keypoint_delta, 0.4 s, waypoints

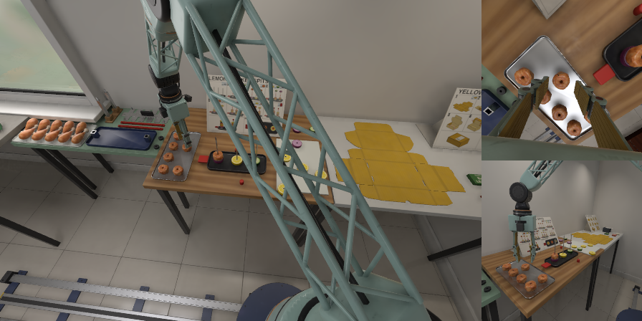R -283 707 706, 0 100 0, 59 0 -81, 64. Camera 787, 0 78 63, 100 0 0

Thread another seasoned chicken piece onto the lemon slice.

R500540501500500500500501500
